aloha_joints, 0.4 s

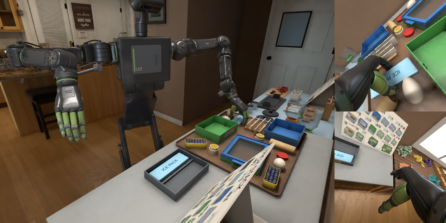R joints 100 81 -99 119 -109 65 -137, 442 -350 221, -7 1 -100, 100 0 -7, 96, tips 15 -12 123, 21 106 124, 4 106 125, -13 107 122, -28 104 102. L joints 29 98 -78 117 11 -32 98, 318 485 23, 0 0 -100, -93 -37 0, 57, tips 15 -10 125, 23 -82 126, 6 -81 126, -10 -41 66, -22 -39 60. Torso joints 452. Base. Camera 1046 -307 512, -84 38 -40, 41 91 0
[0.512, 1.714, -1.369, 2.041, 0.198, -0.564, 1.719, 0.59, 0.015, -0.010, 0.125, 0.023, -0.082, 0.126, 0.006, -0.081, 0.126, -0.010, -0.041, 0.066, -0.022, -0.039, 0.060, 1.754, 1.418, -1.725, 2.079, -1.906, 1.131, -2.394, 1.00, 0.015, -0.012, 0.123, 0.021, 0.106, 0.124, 0.004, 0.106, 0.125, -0.013, 0.107, 0.122, -0.028, 0.104, 0.102, 0.452, 0.000, 0.000, 0.000]

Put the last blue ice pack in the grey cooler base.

[0.512, 1.714, -1.369, 2.041, 0.198, -0.564, 1.719, 0.40, 0.016, -0.022, 0.123, 0.023, -0.074, 0.125, 0.006, -0.076, 0.124, -0.010, -0.041, 0.065, -0.022, -0.039, 0.058, 1.754, 1.418, -1.725, 2.079, -1.906, 1.131, -2.394, 1.00, 0.015, -0.012, 0.123, 0.021, 0.106, 0.124, 0.004, 0.106, 0.125, -0.013, 0.107, 0.122, -0.028, 0.104, 0.102, 0.452, 0.000, 0.000, 0.000]
